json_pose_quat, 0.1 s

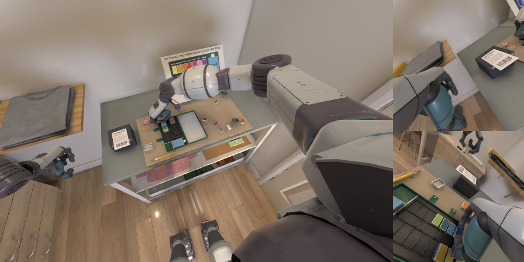R 686 13 27, 12 -13 -98, -3 99 -13, 12, tips 25 35 133, 26 79 135, 9 56 79. L 483 441 112, -1 0 -100, -100 -8 1, 17, tips 24 -32 133, 26 -84 135, 8 -54 93. Camera 100 -21 733, 53 -17 -83, -31 -95 0
{"right": {"position": [0.686, 0.013, 0.027], "rotation": [0.057, -0.020, 0.996, -0.066], "gripper": 0.012, "thumb": [0.025, 0.035, 0.133], "index": [0.026, 0.079, 0.135], "middle": [0.009, 0.056, 0.079]}, "left": {"position": [0.483, 0.441, 0.112], "rotation": [0.003, 0.735, -0.679, -0.002], "gripper": 0.017, "thumb": [0.024, -0.032, 0.133], "index": [0.026, -0.084, 0.135], "middle": [0.008, -0.054, 0.093]}}

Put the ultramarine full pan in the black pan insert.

{"right": {"position": [0.683, 0.014, 0.025], "rotation": [0.055, -0.019, 0.996, -0.066], "gripper": 0.000, "thumb": [0.025, 0.039, 0.131], "index": [0.027, 0.073, 0.133]}}
